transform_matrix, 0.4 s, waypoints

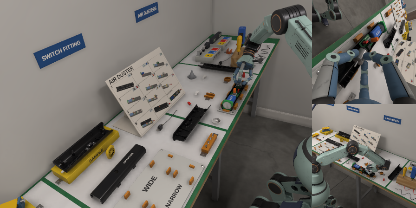R 425 -182 870, -19 78 -60, 77 49 40, 16, tips 0 -22 146, 5 3 143, -17 11 146. Base. Camera -105 837 1498, 65 -52 -55, -68 -72 -12
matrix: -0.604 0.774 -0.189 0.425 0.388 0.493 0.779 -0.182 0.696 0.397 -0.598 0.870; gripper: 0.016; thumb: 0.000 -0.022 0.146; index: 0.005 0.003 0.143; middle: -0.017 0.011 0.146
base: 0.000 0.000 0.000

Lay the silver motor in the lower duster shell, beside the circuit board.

matrix: -0.575 0.794 -0.198 0.426 0.359 0.462 0.811 -0.178 0.735 0.395 -0.550 0.863; gripper: 0.001; thumb: 0.000 -0.009 0.141; index: 0.004 0.002 0.142; middle: -0.006 -0.006 0.137
base: 0.000 -0.001 0.000
